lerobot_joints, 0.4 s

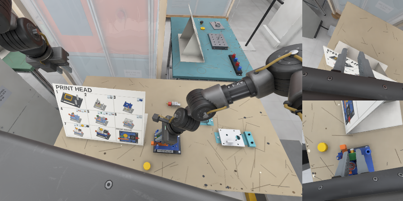R joints 88 4 -127 114 -30 -16 -93, 344 40 957, -9 42 -90, 98 19 0, 17. L joints 139 68 -133 133 -79 -8 -8, 437 464 1195, 36 15 -92, 39 -92 0, 27. Torso joints 891. Base. Head 14 55. Camera 120 18 1576, 55 14 -82, 25 -97 0
{"right_j1.pos": 88.1, "right_j2.pos": 3.6, "right_j3.pos": -126.9, "right_j4.pos": 113.9, "right_j5.pos": -29.5, "right_j6.pos": -16.3, "right_j7.pos": -92.6, "right_grip.pos": 15, "left_j1.pos": 139.3, "left_j2.pos": 68.0, "left_j3.pos": -132.8, "left_j4.pos": 132.7, "left_j5.pos": -78.7, "left_j6.pos": -7.7, "left_j7.pos": -7.5, "left_grip.pos": 24, "t1.pos": 890.7, "forward.pos": 0.0, "left.pos": 0.0, "turn_left.pos": 0.0, "pan.pos": 14.4, "tilt.pos": 55.1}

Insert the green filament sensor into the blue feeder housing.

{"right_j1.pos": 84.9, "right_j2.pos": 4.8, "right_j3.pos": -124.9, "right_j4.pos": 112.4, "right_j5.pos": -31.8, "right_j6.pos": -17.0, "right_j7.pos": -95.0, "right_grip.pos": 0, "left_j1.pos": 139.5, "left_j2.pos": 68.0, "left_j3.pos": -132.7, "left_j4.pos": 132.6, "left_j5.pos": -78.9, "left_j6.pos": -7.5, "left_j7.pos": -7.6, "left_grip.pos": 24, "t1.pos": 889.3, "forward.pos": 0.0, "left.pos": 0.0, "turn_left.pos": 0.0, "pan.pos": 14.4, "tilt.pos": 55.1}
